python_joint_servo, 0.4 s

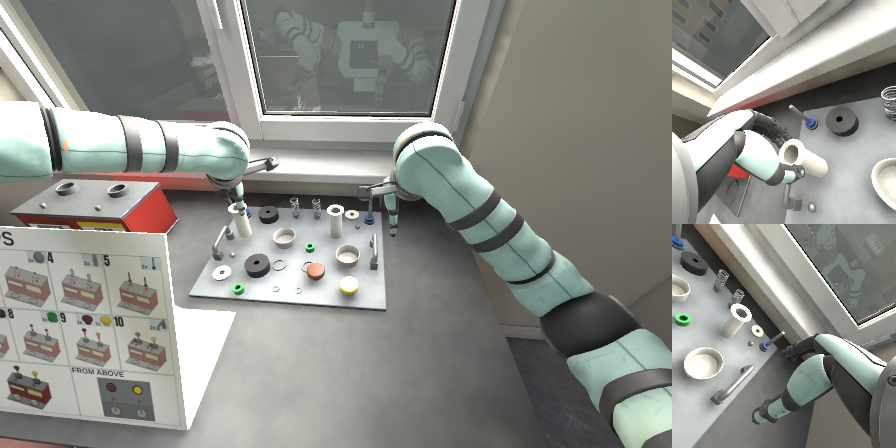R joints 74 25 -31 93 75 -125 89, 605 -49 144, 0 0 -100, 99 10 0, 76, tips 13 -6 104, 20 82 106, 5 84 105. L joints 119 60 -116 86 100 -79 122, 644 295 119, 0 0 -100, -70 -71 0, 34, tips 12 -16 104, 20 -62 105, 5 -62 105. Torso joints 182. Base. Head 6 30. Camera 193 10 486, 74 9 -67, 10 -99 -2
right.servo_j([1.292, 0.430, -0.540, 1.621, 1.312, -2.187, 1.548])
right.gripper.move(0.076)
right.move_thumb(0.013, -0.006, 0.104)
right.move_index(0.020, 0.082, 0.106)
right.move_middle(0.005, 0.084, 0.105)
left.servo_j([2.069, 1.045, -2.027, 1.498, 1.741, -1.385, 2.137])
left.gripper.move(0.034)
left.move_thumb(0.012, -0.016, 0.104)
left.move_index(0.020, -0.062, 0.105)
left.move_middle(0.005, -0.062, 0.105)
torso.move(0.182)
base.move(0.000, 0.000, 0.000)
head.move(0.104, 0.525)

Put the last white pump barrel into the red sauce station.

right.servo_j([1.354, 0.356, -0.548, 1.405, 1.236, -1.886, 1.128])
right.gripper.move(0.056)
right.move_thumb(0.013, 0.007, 0.104)
right.move_index(0.020, 0.072, 0.105)
right.move_middle(0.005, 0.072, 0.105)
left.servo_j([2.195, 1.000, -1.992, 1.372, 1.933, -1.518, 2.026])
left.gripper.move(0.019)
left.move_thumb(0.015, -0.036, 0.099)
left.move_index(0.019, -0.051, 0.103)
left.move_middle(0.005, -0.052, 0.102)
